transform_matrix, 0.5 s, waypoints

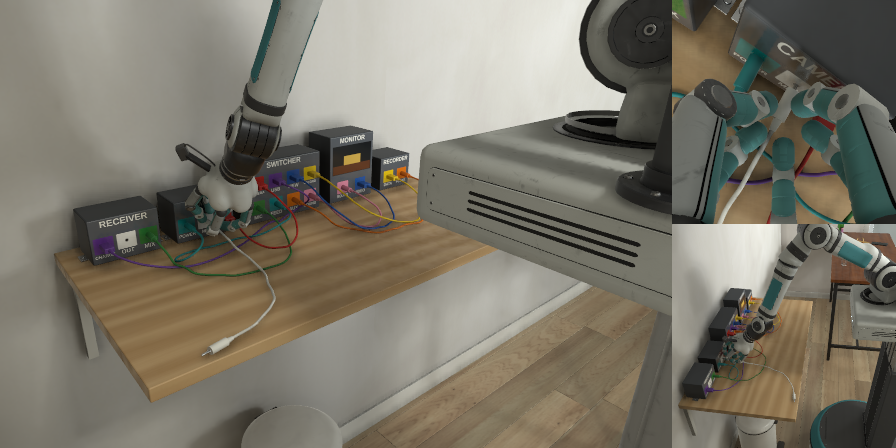R 690 186 975, 64 0 -76, -24 -95 -20, 27, tips 0 -21 146, 20 -6 147, 13 17 147, -13 17 147, -21 -6 146. Base. Camera -161 588 1336, 71 -59 -38, -63 -77 1
matrix: 0.726 -0.239 0.645 0.690 -0.312 -0.950 -0.001 0.186 0.613 -0.201 -0.764 0.975; gripper: 0.027; thumb: 0.000 -0.021 0.146; index: 0.020 -0.006 0.147; middle: 0.013 0.017 0.147; ring: -0.013 0.017 0.147; little: -0.021 -0.006 0.146
base: 0.000 0.000 0.000

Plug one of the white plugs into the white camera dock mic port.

matrix: 0.726 -0.239 0.645 0.692 -0.312 -0.950 -0.001 0.187 0.613 -0.200 -0.764 0.971; gripper: 0.018; thumb: 0.000 -0.017 0.146; index: 0.016 -0.005 0.147; middle: 0.010 0.013 0.146; ring: -0.009 0.014 0.147; little: -0.017 -0.005 0.146
